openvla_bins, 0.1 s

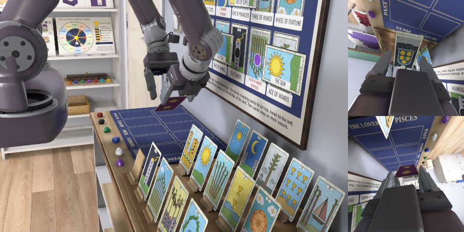R 8 -52 986, -28 49 82, -92 11 -39, 70. L -18 -65 1044, 21 94 -26, 91 -9 40, 79. Base. Camera 481, 2 -94 -34

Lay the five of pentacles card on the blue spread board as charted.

128 128 128 128 128 128 187 128 133 126 128 128 128 213 128 128 128
